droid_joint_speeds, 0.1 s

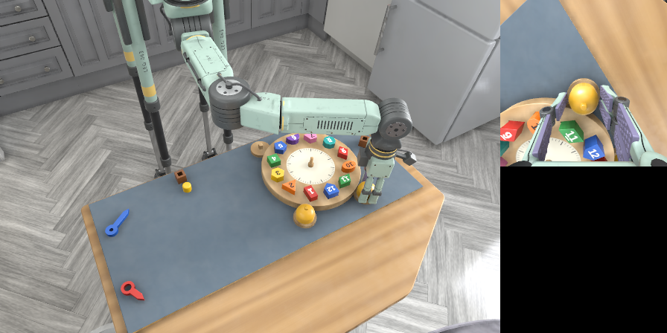R joints 13 91 -89 71 -89 91 2, 807 238 44, 0 0 -100, 83 -56 0, 55. Torso joints 577. Base. Camera 1205 -324 838, -58 31 -75, 47 88 0

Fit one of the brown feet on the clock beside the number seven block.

[0.00, -0.03, 0.24, 0.02, -0.11, 0.21, 0.02, 0.55, 0.009, 0.000, 0.000, 0.00]
